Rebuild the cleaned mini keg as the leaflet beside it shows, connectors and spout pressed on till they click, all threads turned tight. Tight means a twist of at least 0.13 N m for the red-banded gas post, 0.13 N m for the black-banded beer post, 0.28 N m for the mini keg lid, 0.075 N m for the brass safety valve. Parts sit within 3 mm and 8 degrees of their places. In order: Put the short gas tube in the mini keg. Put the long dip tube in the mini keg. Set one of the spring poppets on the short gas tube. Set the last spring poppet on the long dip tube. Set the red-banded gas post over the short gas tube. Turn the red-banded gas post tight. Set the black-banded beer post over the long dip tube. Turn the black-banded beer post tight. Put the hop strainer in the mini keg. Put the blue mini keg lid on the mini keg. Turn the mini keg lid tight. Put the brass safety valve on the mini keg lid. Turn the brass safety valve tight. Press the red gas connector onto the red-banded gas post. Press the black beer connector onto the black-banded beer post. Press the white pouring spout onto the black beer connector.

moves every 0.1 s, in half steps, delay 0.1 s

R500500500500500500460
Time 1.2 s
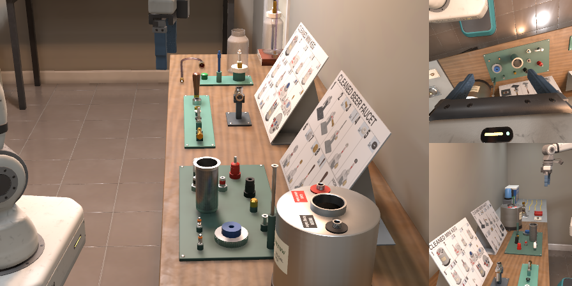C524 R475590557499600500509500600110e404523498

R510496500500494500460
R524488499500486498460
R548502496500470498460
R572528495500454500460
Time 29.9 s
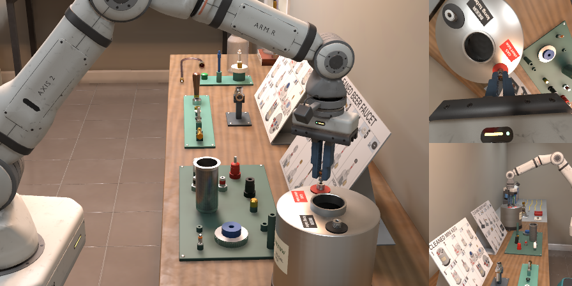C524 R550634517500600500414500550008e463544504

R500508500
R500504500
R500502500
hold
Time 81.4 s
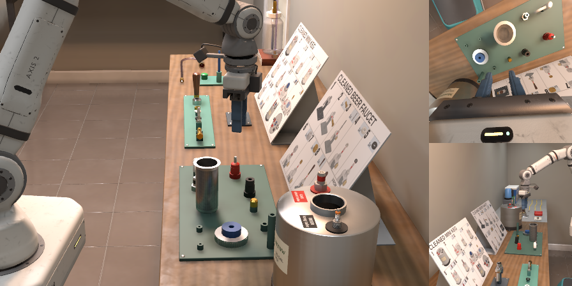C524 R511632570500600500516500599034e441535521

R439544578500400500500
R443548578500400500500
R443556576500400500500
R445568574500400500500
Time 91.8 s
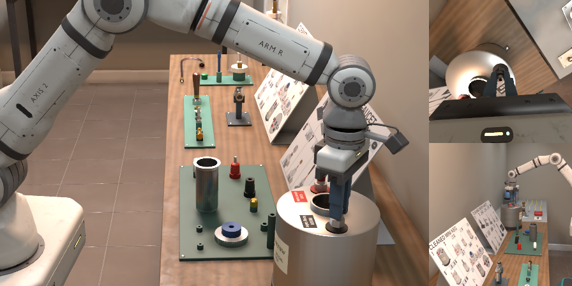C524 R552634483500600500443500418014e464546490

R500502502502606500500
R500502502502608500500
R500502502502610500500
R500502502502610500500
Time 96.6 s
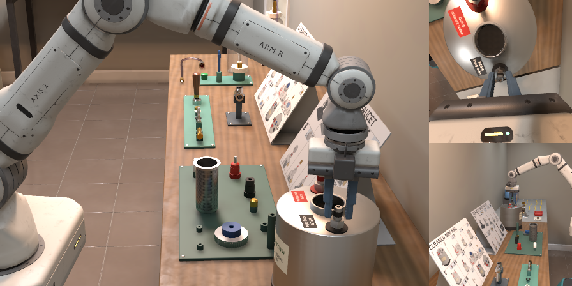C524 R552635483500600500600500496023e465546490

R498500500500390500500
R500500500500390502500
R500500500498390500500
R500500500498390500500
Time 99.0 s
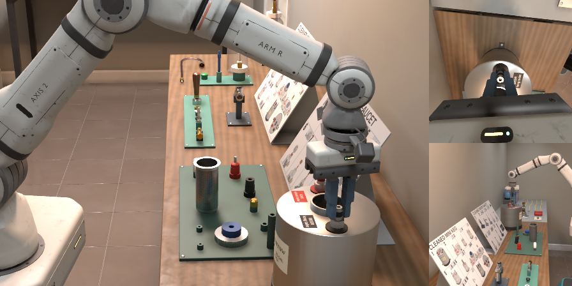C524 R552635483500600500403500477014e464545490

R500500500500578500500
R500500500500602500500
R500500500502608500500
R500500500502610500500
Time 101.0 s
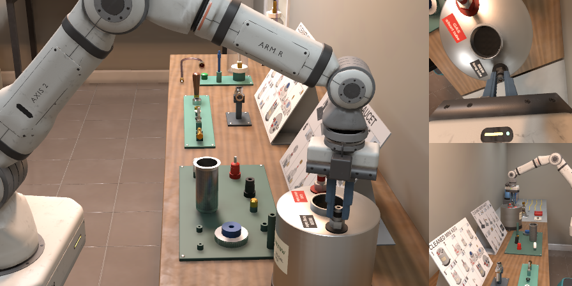C524 R552635483500600500593500464014e465546490

R500500500500610500500
R500500500500610498500
R500500500500606498500
R500500500500574500500
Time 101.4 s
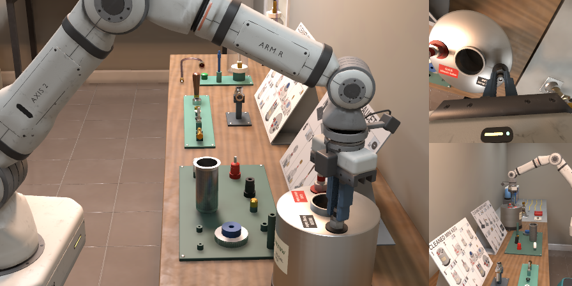C524 R552635483500600500540500408014e465546490

R500500500500532500500
hold
hold
R500500500500500500510
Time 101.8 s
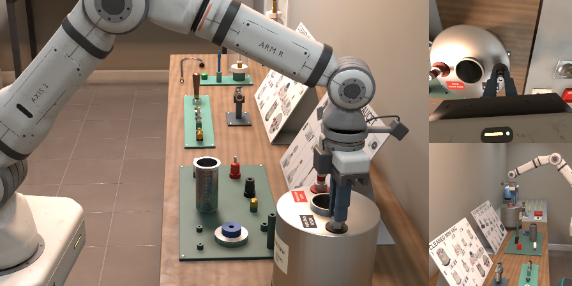C524 R552635483500600500518500402014e465546490

R500500500500500500509
hold
hold
R500500500500482500500
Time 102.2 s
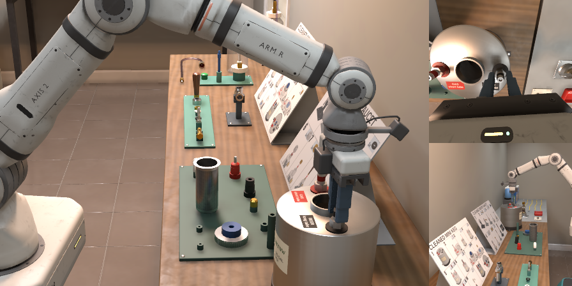C524 R552635483500600500518500402023e465546490

R500500500500442500500
R500500500500408500500
R500498500500394500500
R500498500500390500500
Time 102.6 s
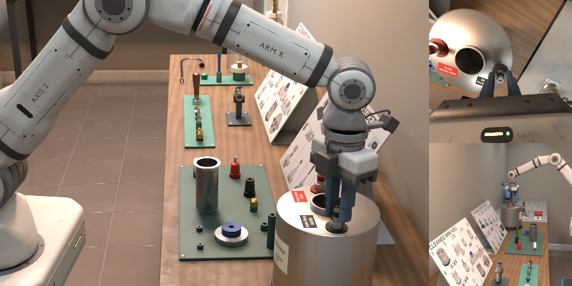C524 R552635483500600500560500420023e465546490

R500500500498390500500
R500500500498390500500
R498500500500390500500
R498498500500390500500
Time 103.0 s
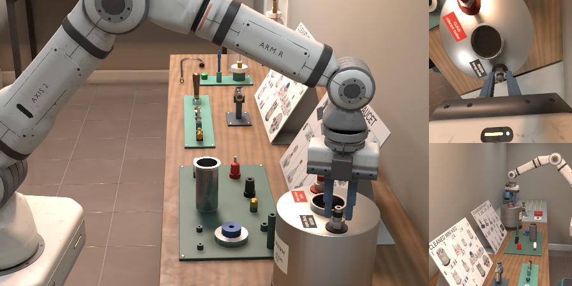C524 R552635483500600500599500487023e465546490

R500500500500390500500
R500500502498390500500
R500500500498392500500
R500498500498392500500
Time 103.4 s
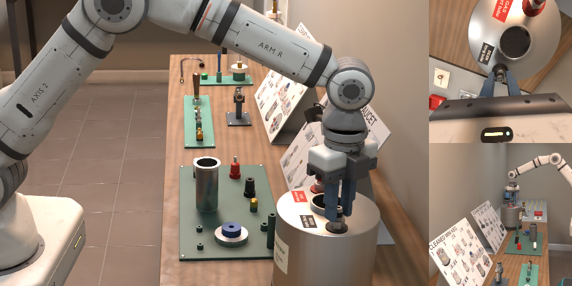C524 R552635483501600500579500561023e465546490

R500500500500390502500
R500500500500390502500
R500500500498390500500
R498498500498390500500
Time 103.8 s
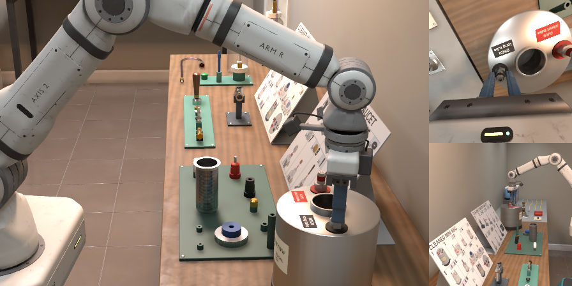C524 R552635483500600501512499599023e465546490

R498498500498390500500
R500500500500390500500
R500500500500390500500
R500500500498390500500
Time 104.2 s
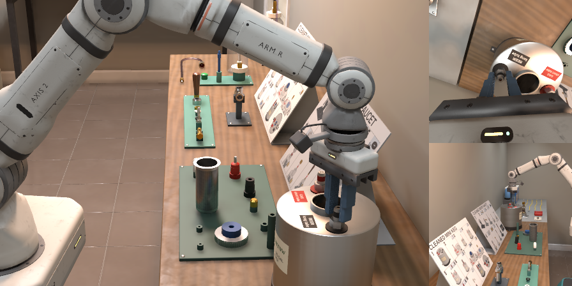C524 R552635483500600501437500578023e465546490

R500500500498390500500
R500500500498392500500
R500500500500392500500
R498500500500406500500
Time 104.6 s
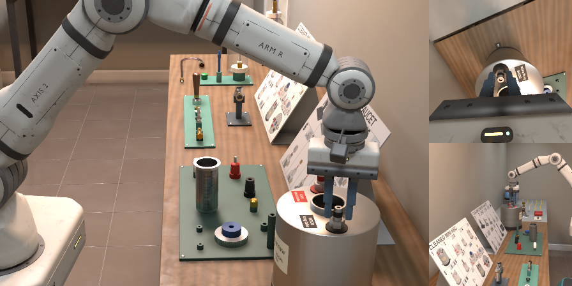C524 R552635483500600500401500510023e465546490

R498498500500446500500
R500498500
hold
R500500500500500500485
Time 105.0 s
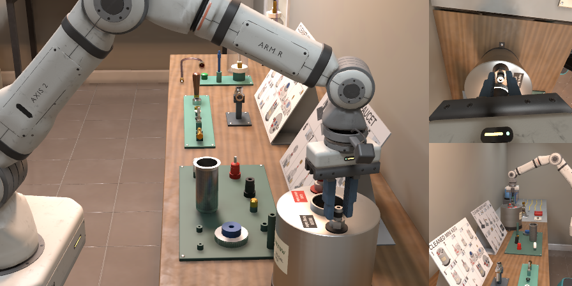C524 R552635483500600501403500476023e465546490

hold
hold
hold
hold
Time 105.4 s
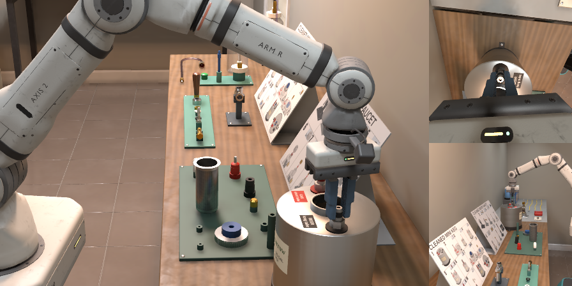C524 R552635483500600501403500476015e465546490

hold
R500500500500518500500
R500500500500558500500
R500500500500592500500
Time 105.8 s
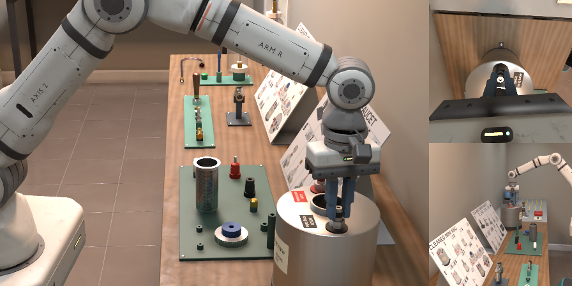C524 R552635483500600501401500486014e465546490

R500500500500608500500
R500500500502610500500
R500500500502610500500
R500500500502610500500
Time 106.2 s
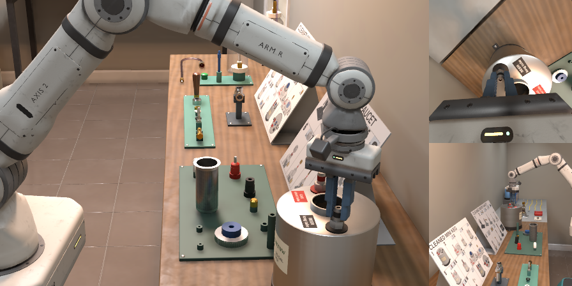C524 R552635483500600500419500559014e465546490

R500500500500610500500
R500500500500610500500
R500500500502610500500
R500500500502610498500
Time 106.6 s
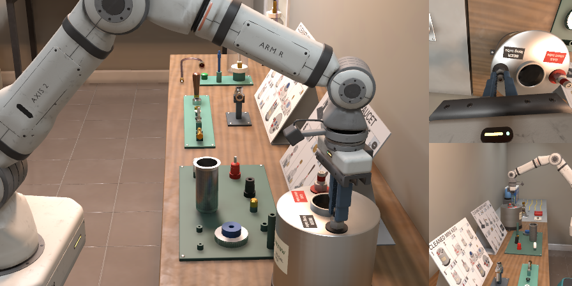C524 R552635483500600500485500599014e465546490

R500500500502610498500
R500500500502610500500
R500500500502610500500
R500500500502610500500
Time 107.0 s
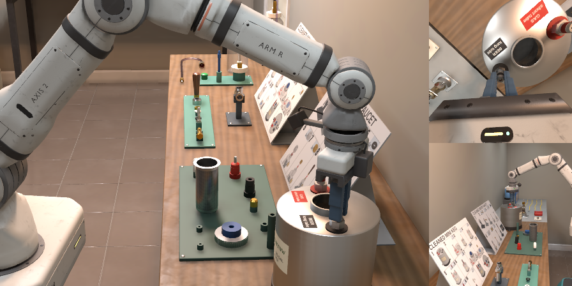C524 R552635483500600500560500580014e465546490

R500500502502608500500
R500500502500610498500
R500500502500610498500
R500500502502610498500
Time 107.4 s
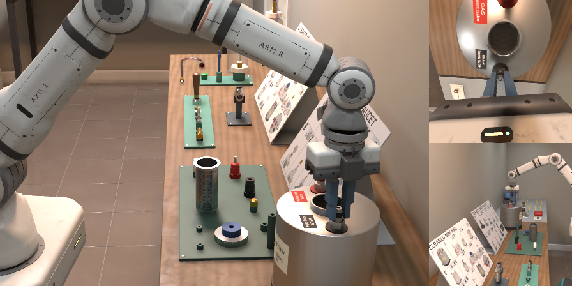C524 R552635483500600499599500513014e465546490

R500500502502610498500
R500500502502610498500
R500500502502610498500
R500500502502610498500
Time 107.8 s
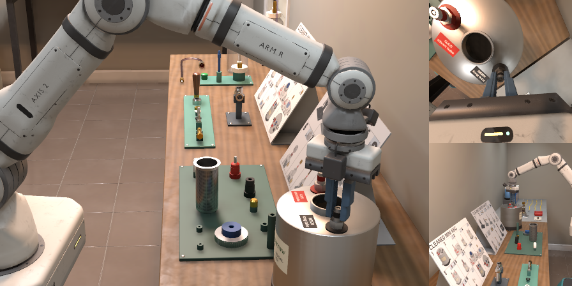C524 R552635483500600500579500438014e465546490

R500500502502610498500
R500500500500592498500
R500500500500552500500
hold
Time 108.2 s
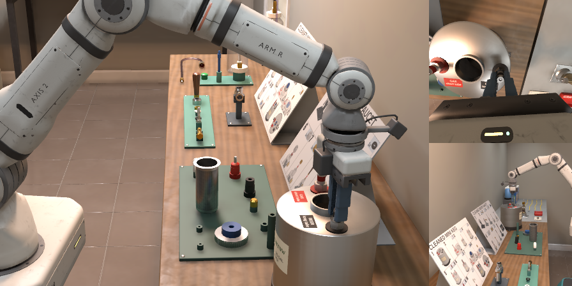C524 R552635483500600500520500402014e465546490

hold
R500500500500500500510
R500500500500500500509
hold
hold
